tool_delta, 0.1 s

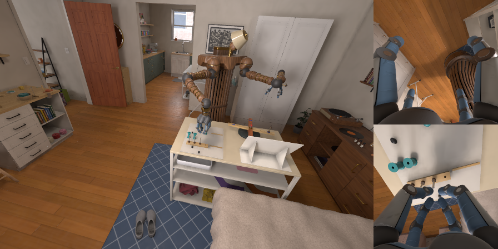R 196 810 1196, 1 100 0, 32 0 -95, 24, tips 0 -22 179, 22 0 179, 0 22 179, -22 0 179. L 1243 710 2050, 0 100 0, 6 0 -100, 195, tips 0 110 179, 110 0 179, 0 -110 179, -110 0 179. Base. Camera 1790, 3 53 85, 100 -6 0

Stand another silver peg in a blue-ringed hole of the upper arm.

R489499519500499500501t500500500i500500500m500501500r500500500 L500500500500500500500 B500500500
